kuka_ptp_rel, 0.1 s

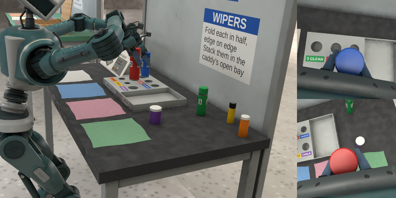R joints 125 53 -97 122 -89 86 -112, 441 -195 1134, 50 0 -87, 0 -100 0, 45. L joints 105 28 -105 73 -94 63 -140, 662 160 1025, 49 -6 -87, -13 -99 -1, 45. Torso joints 378. Base. Camera -146 -1536 1500, 41 84 -35, 91 -42 5

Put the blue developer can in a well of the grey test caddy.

R: GRIP(40.5)
L: PTP_REL {A1 -0.62, A2 -0.76, A3 0.05, A4 -1.60, A5 0.14, A6 -0.38, A7 -0.80}
L: GRIP(39.6)
